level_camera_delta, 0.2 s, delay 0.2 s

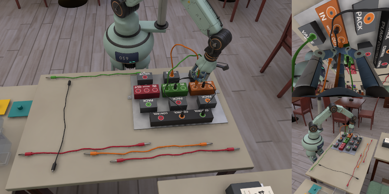R 273 763 776, -14 98 12, -68 -1 -73, 2, tips 0 -9 146, 6 3 145, -9 7 147. Base. Camera 884, 1 76 65, 100 -1 0

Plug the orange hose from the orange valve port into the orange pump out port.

R498506502493500492498t500502499i499499499m505495497 B500500500
